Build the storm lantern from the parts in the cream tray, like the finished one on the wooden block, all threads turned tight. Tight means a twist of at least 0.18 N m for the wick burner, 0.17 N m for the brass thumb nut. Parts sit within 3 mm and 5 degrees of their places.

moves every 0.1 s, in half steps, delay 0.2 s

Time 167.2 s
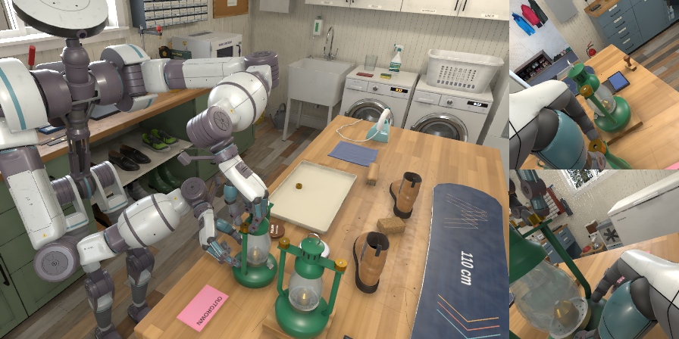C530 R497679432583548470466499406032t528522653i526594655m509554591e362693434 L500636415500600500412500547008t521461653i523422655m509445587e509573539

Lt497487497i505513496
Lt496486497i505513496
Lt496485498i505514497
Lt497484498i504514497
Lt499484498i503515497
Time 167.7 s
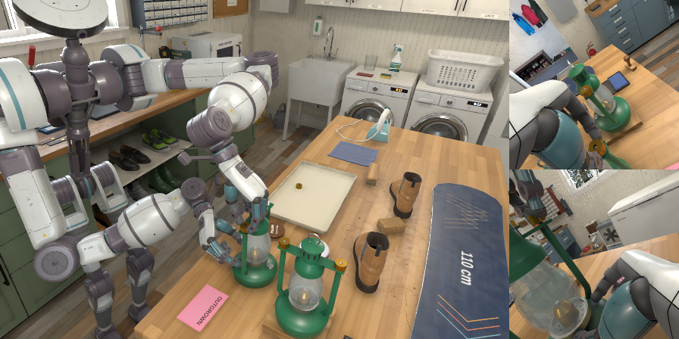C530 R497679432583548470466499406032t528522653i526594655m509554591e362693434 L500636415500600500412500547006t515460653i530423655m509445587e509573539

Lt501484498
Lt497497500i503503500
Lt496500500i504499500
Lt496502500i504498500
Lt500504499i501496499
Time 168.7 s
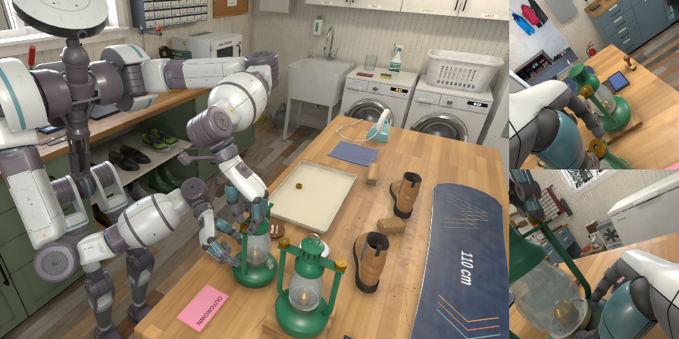C530 R497679432583548470466499406032t528522653i526594655m509554591e362693434 L500636416500600500412500547010t513463654i532420655m509445587e509573539

Lt503488498i499512498
Lt502487498i501513498
Lt499488497i502513497
Lt498488497i503513497
Lt497487497i504513496
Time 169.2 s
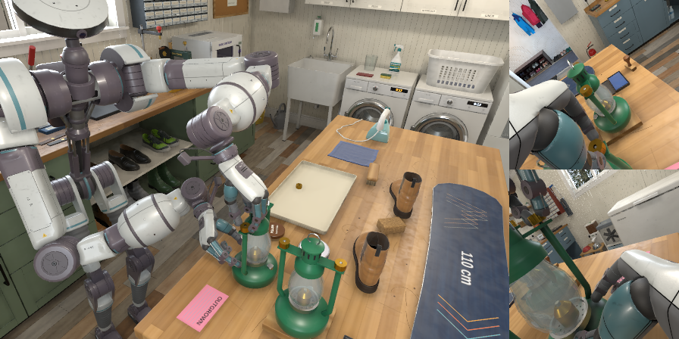C530 R497679432583548470466499406032t528522653i526594655m509554591e362693434 L500636415500600500412500547008t521462653i524421655m509445587e509573539

Lt496487497i505513496
Lt496485497i506514496
Lt497484498i505514497
Lt499484498i504515497
Lt501485499i501514497
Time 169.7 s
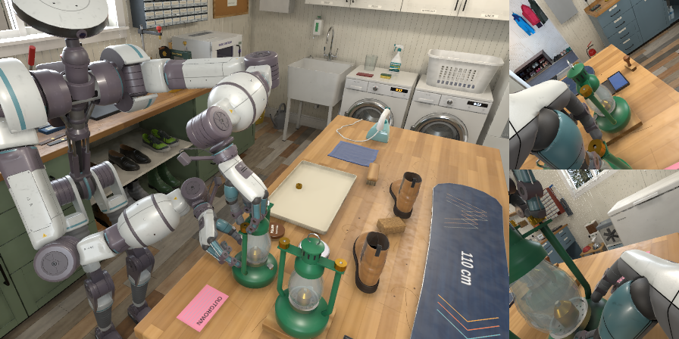C530 R497679432583548470466499406032t528522653i526594655m509554591e362693434 L500636415500600500412500547006t514460653i530423655m509445587e509573539

Lt503486498i499513496
Lt497499500i503500500
Lt496502500i505498500
Lt497503500i503496500
Lt503506500i497493500
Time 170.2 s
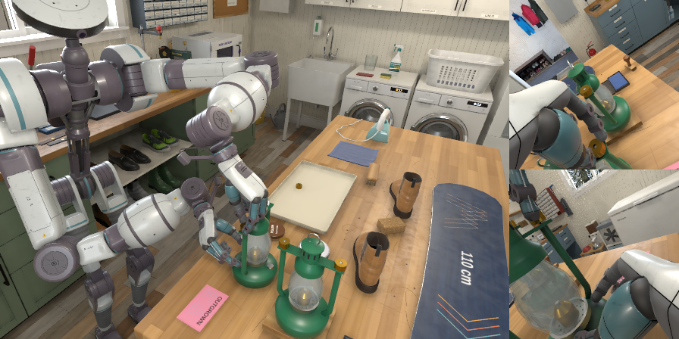C530 R497679432583548470466499406032t528522653i526594655m509554591e362693434 L500636415500600500412500547000t506455653i538429655m509445587e509573539

Lt511509500i490491500
Lt515509500i485492500
Lt513505500i488496500
Lt508498499i493504499
Lt504490498i498511498
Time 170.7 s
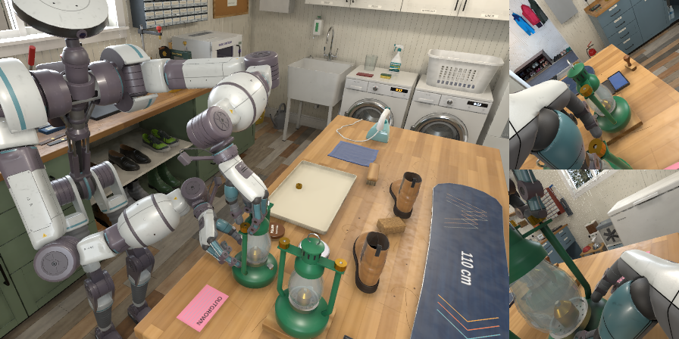C530 R497679432583548470466499406032t528522653i526594655m509554591e362693434 L500636416500600500412500547012t516464654i528418655m509445587e509573539

Lt502486497i500514497
Lt499488497i502513497
Lt498488497
Lt497488497i504513497
Lt497487498i505513497
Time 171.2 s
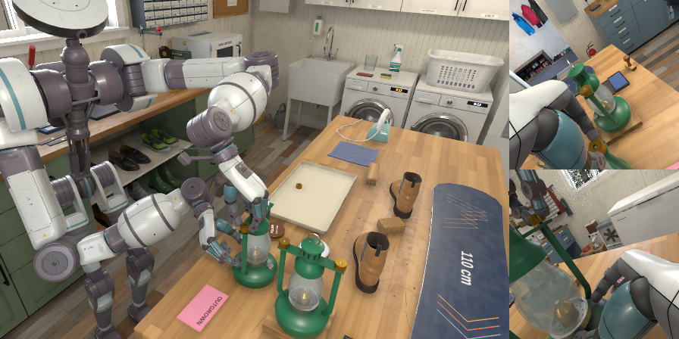C530 R497679432583548470466499406032t528522653i526594655m509554591e362693434 L500636415500600500412500547008t520462653i524422655m509445587e509573539

Lt497486498i505513497
Lt498485498i505514497
Lt499484498i504514497
Lt500484498i502514497
Li500514496
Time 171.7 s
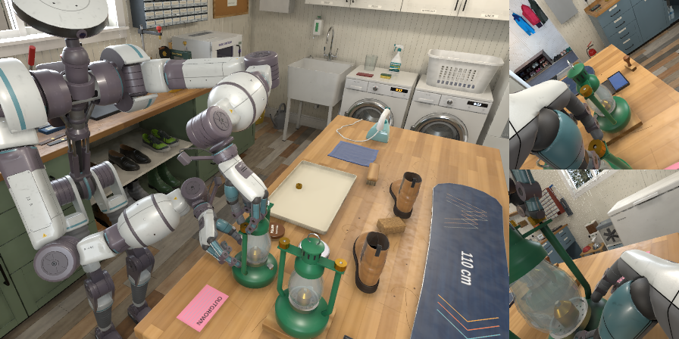C530 R497679432583548470466499406032t528522653i526594655m509554591e362693434 L500636415500600500412500547003t511458654i533425656m509445587e509573539

Lt497498500i503502500
Lt496501500i505499500
Lt496502500i504497500
Lt500505500i499494500
Lt508508500i492492500
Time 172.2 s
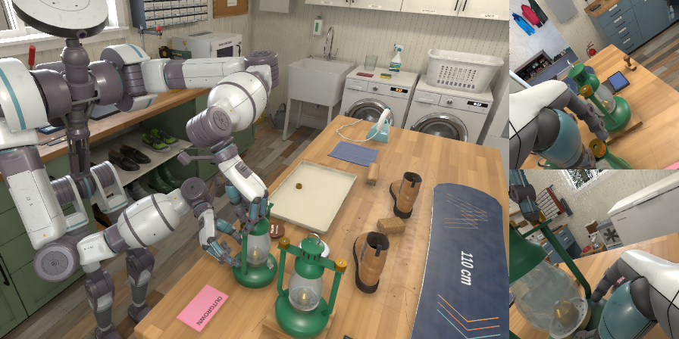C530 R497679432583548470466499406032t528522653i526594655m509554591e362693434 L500636416500600500412500547000t504456654i540428656m509445587e509573539

Lt514509500i486491500
Lt515507500i486494500
Lt510501499i491500499
Lt506493498i497508498
Lt503487497i500513497
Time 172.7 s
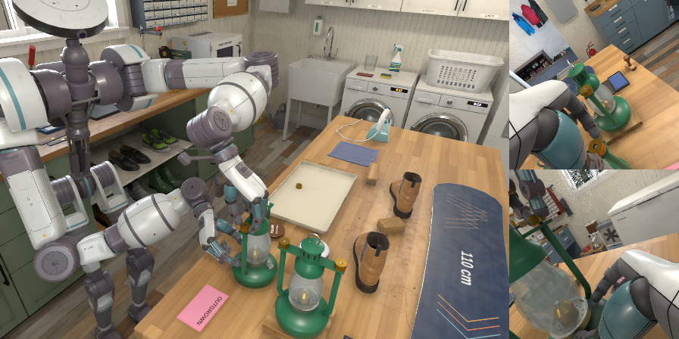C530 R497679432583548470466499406032t528522653i526594655m509554591e362693434 L500636416500600500412500547013t518465654i526418656m509445587e509573539

Lt499487498i501513498
Li502512498
Lt498488497i503512497
Lt497488497i504513496
Lt497487497i505513496
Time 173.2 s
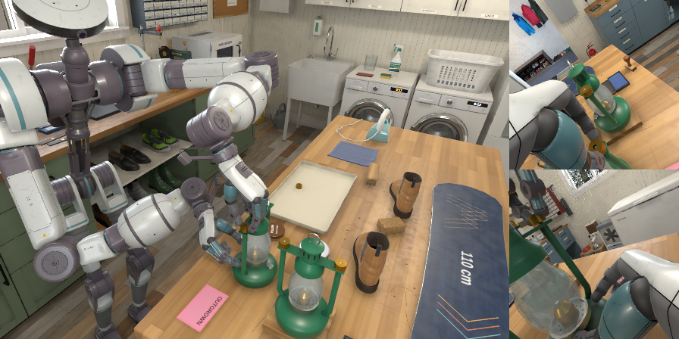C530 R497679432583548470466499406032t528522653i526594655m509554591e362693434 L500636415500600500412500547007t519461654i524422656m509445587e509573539

Lt497486498i505514497
Lt498485498i504514497
Lt500484498i503514497
Lt501485498i501514496
Lt496496500i503503500
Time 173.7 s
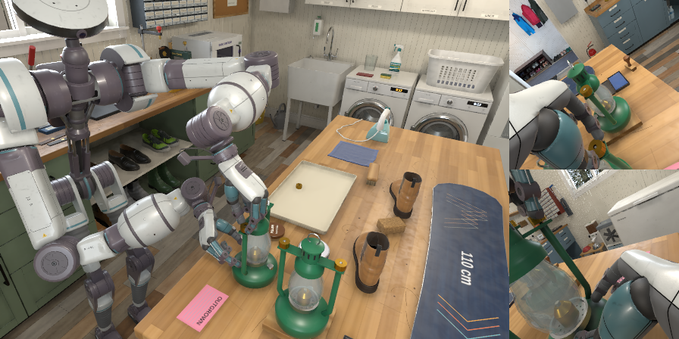C530 R497679432583548470466499406032t528522653i526594655m509554591e362693434 L500635415500600500412500547002t510458654i533426656m509445587e509573539

Lt496499500i504500500
Lt496501500i505498500
Lt499503500i502497500
Lt505507500i496493500
Lt512509500i488491500
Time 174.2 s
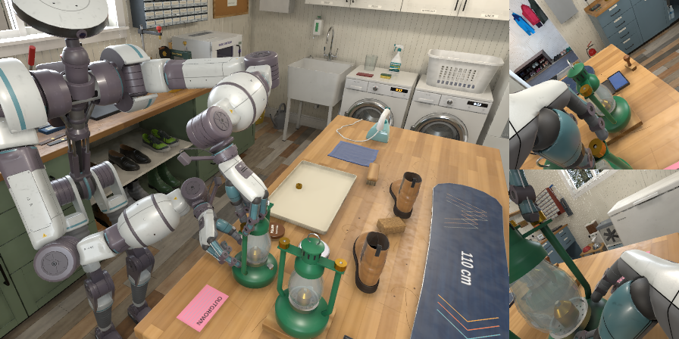C530 R497679432583548470466499406032t528522653i526594655m509554591e362693434 L500636416500600500412500547000t504456654i541427655m509445587e509573539

Lt515509500i485492500
Lt512504499i488497499
Lt507496499i494505499
Lt504489498i499512498
Lt502486498i501513498
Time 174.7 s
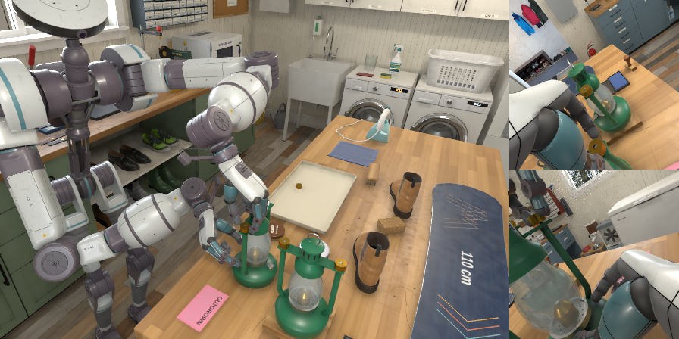C530 R497679432583548470466499406032t528522653i526594655m509554591e362693434 L500636416500600500412500547013t519465654i526418655m509445587e509573539

Lt499488497i502513497
Lt498488497i503512497
Lt497488497i504513497
Lt497487497i505513496
Lt497486497i505514496
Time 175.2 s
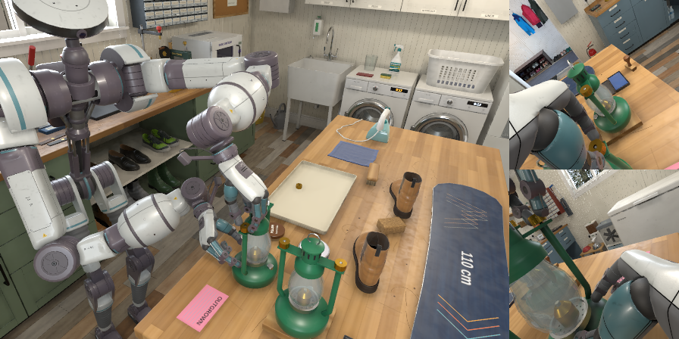C530 R497679432583548470466499406032t528522653i526594655m509554591e362693434 L500636415500600500412500547007t519461653i525422655m509445587e509573539

Lt498485498i505514496
Lt499485498i503514497
Lt500485499i501514497
L505506498t502485499i499514497
Lt496498500i503502500
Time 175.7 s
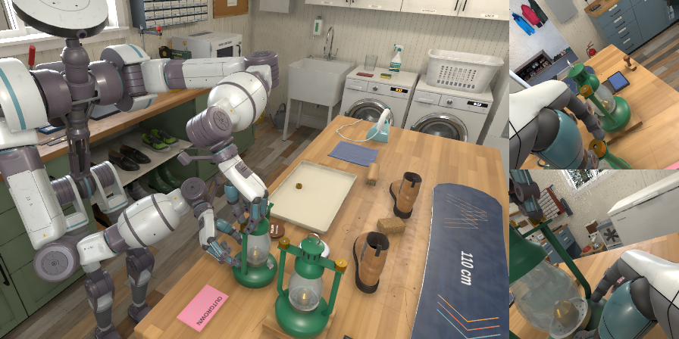C530 R497679432583548470466499406032t528522653i526594655m509554591e362693434 L500636416500600500412500547001t509457653i535427655m509445587e509573539

Lt496501500i505499500
Lt497503499i504497499
Lt502506500i499494500
Lt509509500i491491500
Lt515509500i486491500
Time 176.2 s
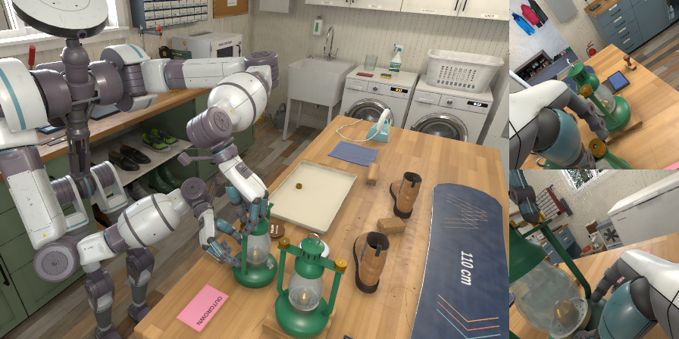C530 R497679432583548470466499406032t528522653i526594655m509554591e362693434 L500636416500600500412500547000t504456654i540428655m509445587e509573539

Lt514506500i486495500
Lt509499499i492502499
Lt505492498i497509498
Lt503487497i501513497
Lt499488498i501513498
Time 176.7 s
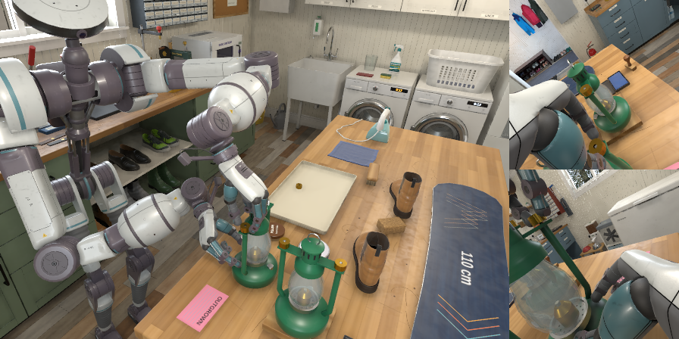C530 R497679432583548470466499406032t528522653i526594655m509554591e362693434 L500636416500600500412500547012t520464653i524419655m509445587e509573539

Li502512498
Lt498488498i504512497
Lt497487497i505513496
Lt496486497i505513496
Lt497485497i505514496
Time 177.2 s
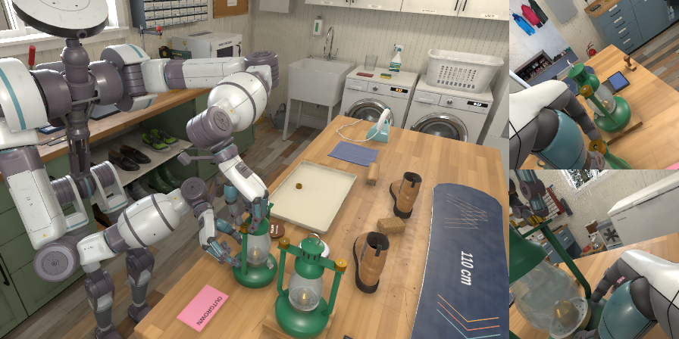C530 R497679432583548470466499406032t528522653i526594655m509554591e362693434 L500636416500600500412500547007t518461654i526422655m509445587e509573539

Lt498485498i504514497
Lt499484498i502515497
Li500514497
Lt497497500i503503500
Lt496500500i504500499
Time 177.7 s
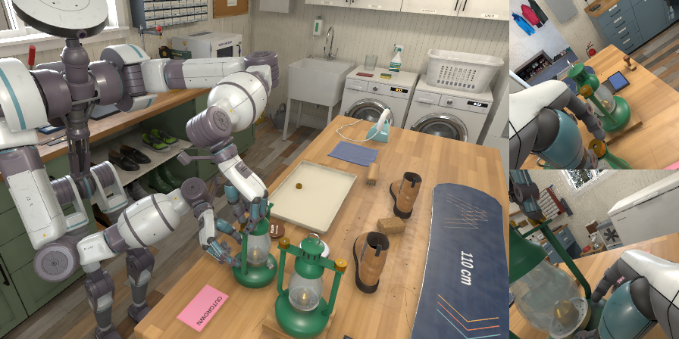C530 R497679432583548470467499406032t528522653i526594655m509554591e362693434 L500636415500600500412500547000t508456653i536427656m509445587e509573539

Lt496502500i504498499
Lt500504500i501496500
Lt506508500i494492500
Lt513509500i487491500
Lt515508500i485493500
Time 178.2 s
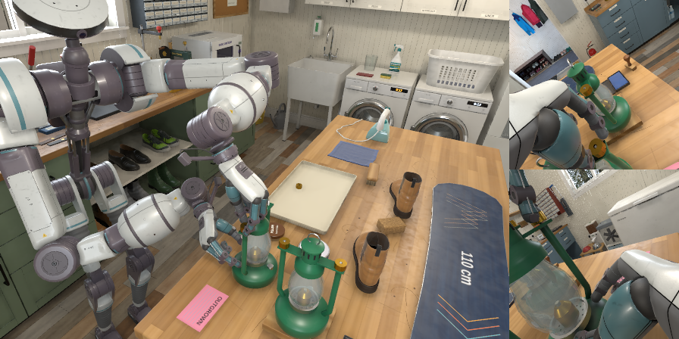C530 R497679432583548470466499406032t528522653i526594655m509554591e362693434 L500636416500600500412500547001t504457653i540426655m509445587e509573539

Lt512502500i490499500
Lt507495499i496506499
Lt503488498i500512498
Lt502487497i501513497
Lt498488497
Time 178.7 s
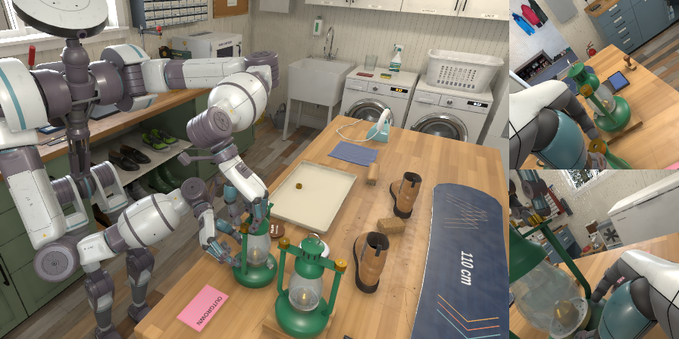C530 R497679432583548470466499406032t528522653i526594655m509554591e362693434 L500636416500600500412500547009t521462653i524421655m509445587e509573539

Li503512497
Lt497488497i504513497
Lt496487498i505513497
Lt496486498i505514497
Lt496484498i504514497
Lt498484498i503515497
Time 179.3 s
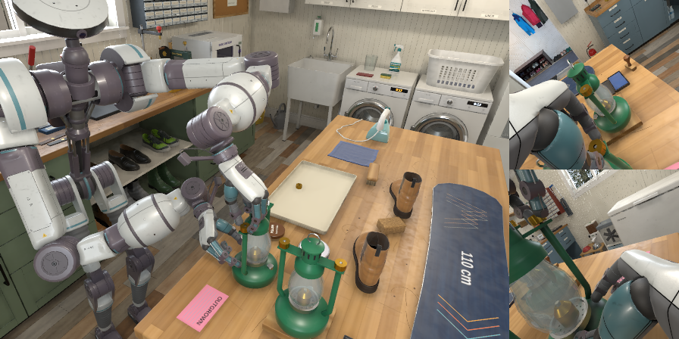C530 R497679432583548470466499406032t528522653i526594655m509554591e362693434 L500636416500600500412500547007t517461653i528423655m509445587e509573539

Lt500484498i501514496
Li499514496
Lt496499499i503501499
Lt495502500i505498500
Lt497503500i503497500
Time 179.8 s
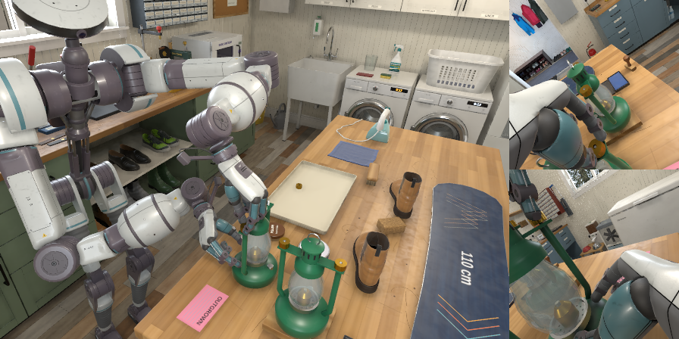C530 R497679432583548470466499406032t528522653i526594655m509554591e362693434 L500636415500600500412500547000t507454654i537428655m509445587e509573539

Lt503506500i497493500
Lt511508500i490491500
Lt516509500i486492500
Lt514505500i488496500
Lt508498499i493504499
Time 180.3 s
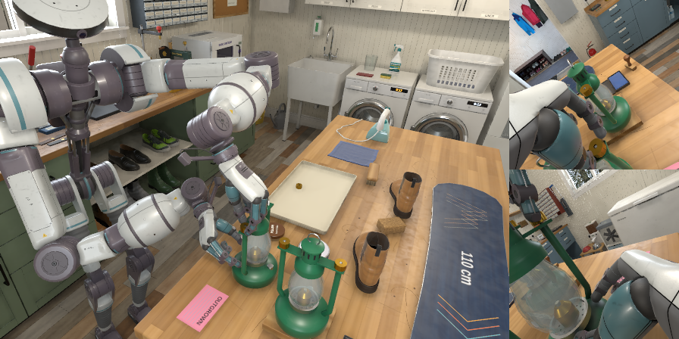C530 R497679432583548470466499406032t528522653i526595655m509554591e362693434 L500636416500600500412500547006t508460654i536422655m509445587e509573539

Lt504490498i498510498
Lt502487497i500514497
Lt499488497i502513497
Lt498488497
Lt497488497i504513497
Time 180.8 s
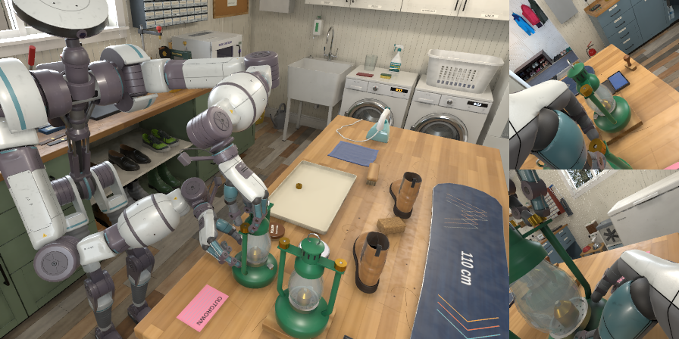C530 R497679432583548470466499406032t528522653i526594655m509554591e362693434 L500636416500600500412500547008t521462653i524421655m509445587e509573539

Lt497487498i505513497
Lt496486498i505514497
Lt497485498i505514497
Lt498484498i503515497
Lt500485498i502515496
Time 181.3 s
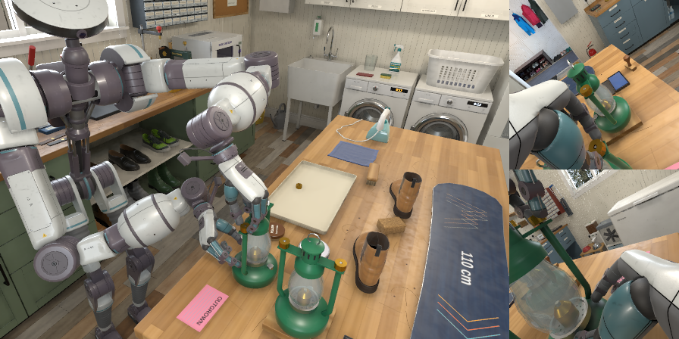C530 R497679432583548470466499406032t528522653i526594655m509554591e362693434 L500636415500600500412500547006t515460654i529423655m509445587e509573539

L505506498t502485498i500514496
Lt497498500i503502500
Lt496501500i505499500
Lt496502500i504498500
Lt501505500i500495500
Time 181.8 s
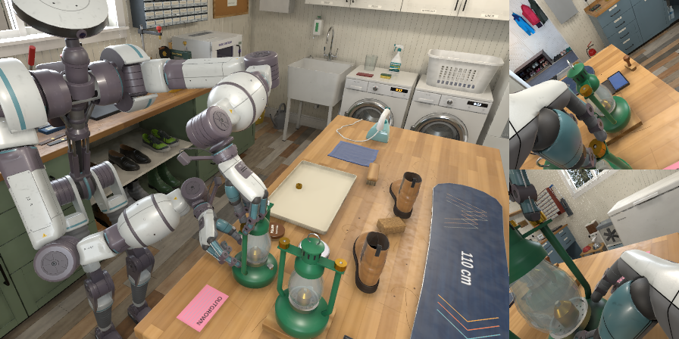C530 R497679432583548470467499406032t528522653i526594655m509554591e362693434 L500636415500600500412500547000t507454653i537429655m509445587e509573539

Lt508508500i492492500
Lt514509500i486491500
Lt515508500i486493500
Lt510501499i491500499
Lt505493498i496508498
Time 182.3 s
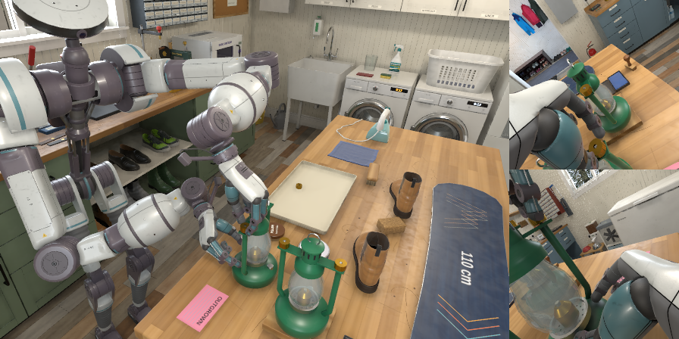C530 R497679432583548470466499406032t528522653i526594655m509554591e362693434 L500636416500600500412500547006t509460654i536422656m509445587e509573539

Lt503487497i500513497
Lt499487498i501513498
Li503512498
Lt498488498i504513497
Lt497487497i504513496
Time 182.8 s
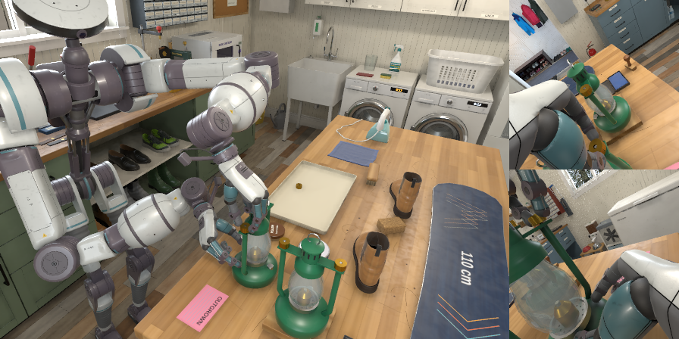C530 R497679432583548470466499406032t528522653i526594655m509554591e362693434 L500636416500600500412500547008t521462653i524421655m509445587e509573539

Lt497487497i504514496
Lt497486497i504514496
Lt498485498i504514497
Lt499484498i503514496
Li501514497
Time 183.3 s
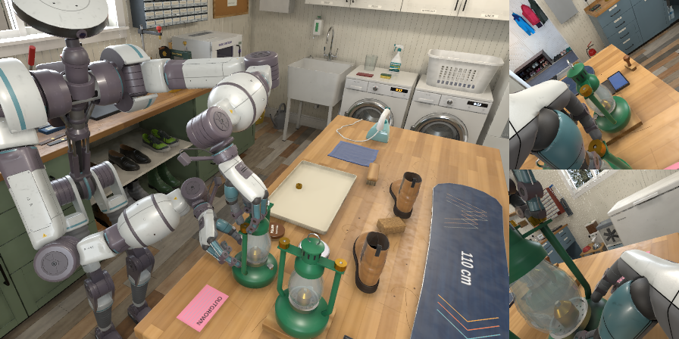C530 R497679432583548470466499406032t528522653i526594655m509554591e362693434 L500636415500600500412500547005t513459653i530424655m509445587e509573539

Lt497496500i504503500
Lt496500500i504501500
Lt496501500i505499499
Lt499503500i502497500
Lt505507500i496493500
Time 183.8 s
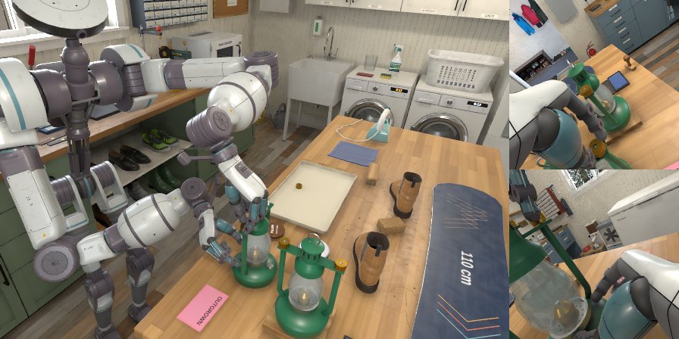C530 R497679432583548470467499406032t528522653i526594655m509554591e362693434 L500636416500600500412500547000t506455653i538428656m509445587e509573539

Lt512509500i488491500
Lt515509500i485492500
Lt512504500i488497500
Lt507496499i494505499
Lt504489498i499511498
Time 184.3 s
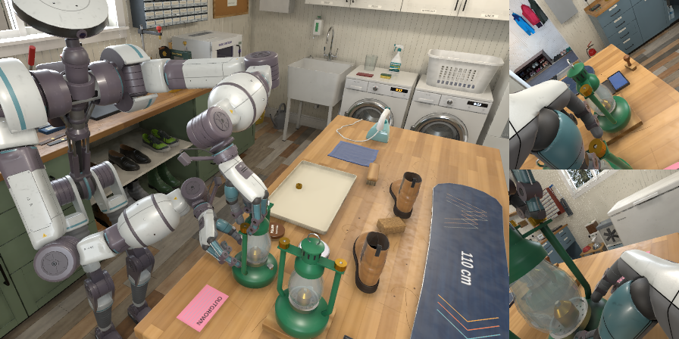C530 R497679432583548470466499406032t528522653i526594655m509554591e362693434 L500636416500600500412500547011t514463654i530419655m509445587e509573539

Lt502486497i501513497
Lt499488497i502513497
Lt498488497i503512497
Lt497488497i504513497
Lt497487498i505513497
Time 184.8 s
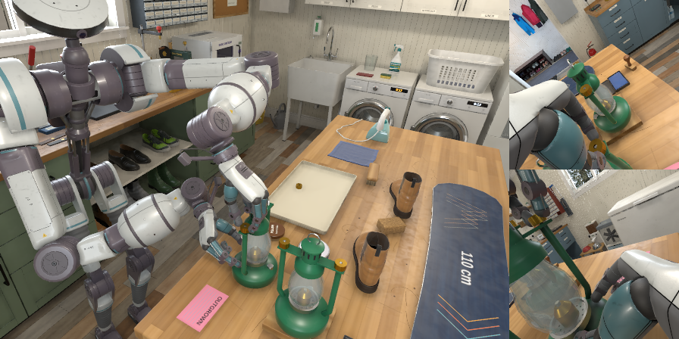C530 R497679432583548470466499406032t528522653i526594655m509554591e362693434 L500636416500600500412500547008t521461653i524421655m509445587e509573539

Lt497486498i505514497
Lt498485498i505514497
Lt499485498i503514497
Lt500485498i501514496
Lt502486498i499513496
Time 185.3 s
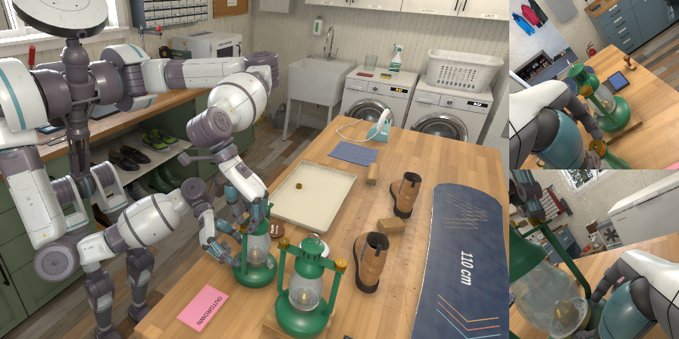C530 R497679432583548470466499406032t528522653i526594655m509554591e362693434 L500636415500600500412500547004t513459653i531424656m509445587e509573539

Lt496498500i503502500
Lt495501500i505499500
Lt497502500i504497500
L505506498t502506500i499494500
Lt510509500i491491500
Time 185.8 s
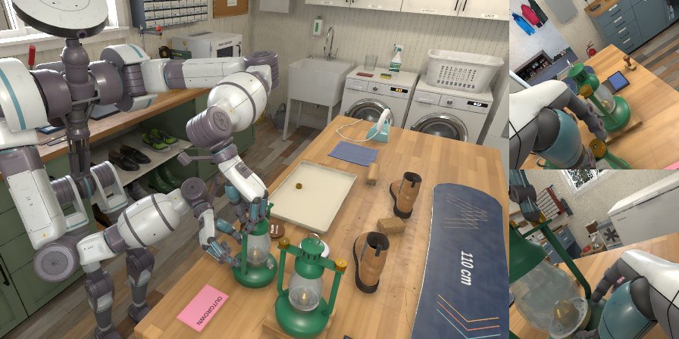C530 R497679432583548470467499406032t528522653i526594655m509554591e362693434 L500636416500600500412500547000t504455653i539428656m509445587e509573539

Lt515509500i486492500
Lt514506500i486495500
Lt509499499i492502499
Lt504492498i497509498
Lt503487497i501514497
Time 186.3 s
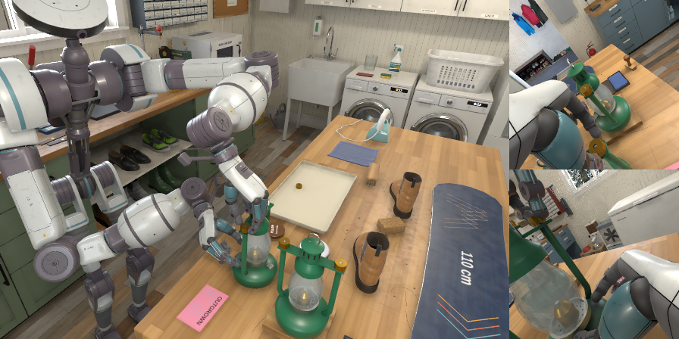C530 R497679432583548470466499406032t528522653i526594655m509554591e362693434 L500636416500600500412500547013t517464654i527418655m509445587e509573539

Lt499488498i501513498
Li502512498
Lt498488498i504512497
Lt497487497i505513496
Lt497486497i506513496
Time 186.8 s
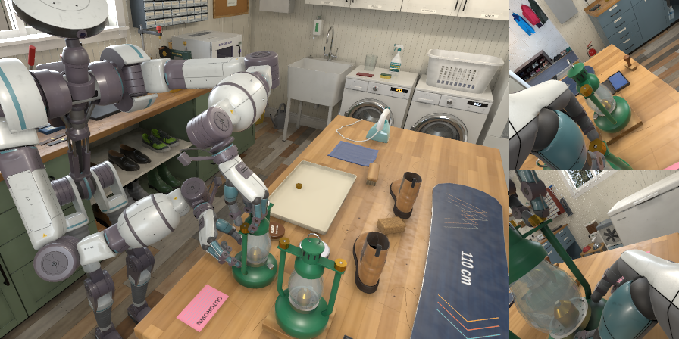C530 R497679432583548470466499406032t528522653i526594655m509554591e362693434 L500636416500600500412500547008t520461653i524422656m509445587e509573539

Lt497485497i504514496
Lt498485498i503514497
Lt500485499i502515497
Lt501485499
Lt497497500i504503500
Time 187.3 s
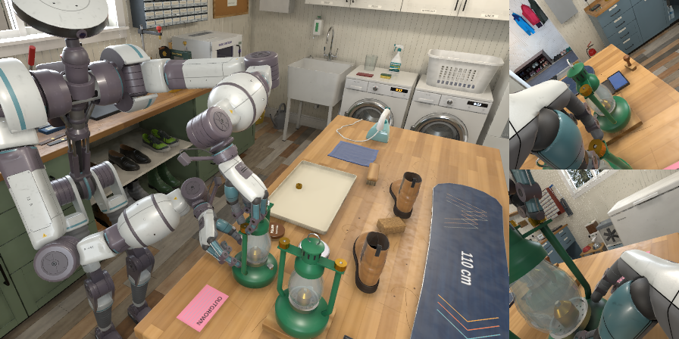C530 R497679432583548470466499406032t528522653i526594655m509554591e362693434 L500636416500600500412500547003t512458653i532424655m509445587e509573539

Lt496500499i504500499
Lt496502499i505498499
Lt499504500i500496500
Lt506508500i494492500
Lt513509500i487491500
